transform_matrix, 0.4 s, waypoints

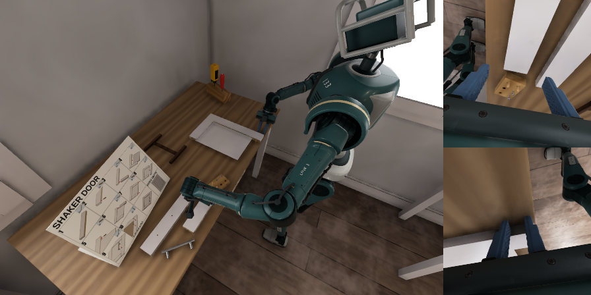R 350 -105 818, 1 42 -91, -100 1 0, 24. L 396 475 890, 1 -35 -94, 100 0 1, 85. Base. Camera 137 825 1719, 30 -58 -75, -88 -48 2
right matrix: -0.009 -1.000 0.008 0.350 -0.908 0.011 0.420 -0.105 -0.420 -0.003 -0.908 0.818; gripper: 0.024
left matrix: 0.001 1.000 0.005 0.396 0.938 0.001 -0.346 0.475 -0.346 0.005 -0.938 0.890; gripper: 0.085
base: 0.000 0.000 0.000

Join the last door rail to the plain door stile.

right matrix: -0.009 -1.000 0.007 0.350 -0.908 0.011 0.420 -0.105 -0.420 -0.003 -0.908 0.818
left matrix: 0.003 1.000 0.008 0.400 0.939 0.000 -0.345 0.474 -0.345 0.009 -0.939 0.828; gripper: 0.071
